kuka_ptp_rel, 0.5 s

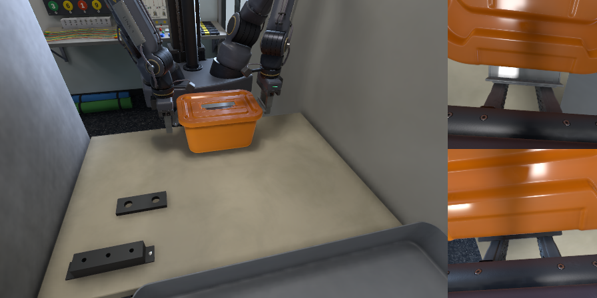R joints -8 32 -1 135 -53 25 -25, 310 -167 85, 0 0 -100, 99 -12 0, 38. L joints 2 27 8 127 -43 36 -53, 350 183 120, 0 0 -100, -99 11 0, 38. Torso joints 526. Base. Camera 1025 -210 557, -72 25 -64, 32 95 1

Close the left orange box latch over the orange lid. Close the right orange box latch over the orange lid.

R: PTP_REL {A1 1.35, A2 -5.63, A3 5.26, A4 -0.40, A5 7.09, A6 6.43, A7 -5.17}
L: PTP_REL {A1 0.15, A2 -2.71, A3 1.78, A4 -0.33, A5 2.82, A6 2.99, A7 -1.93}
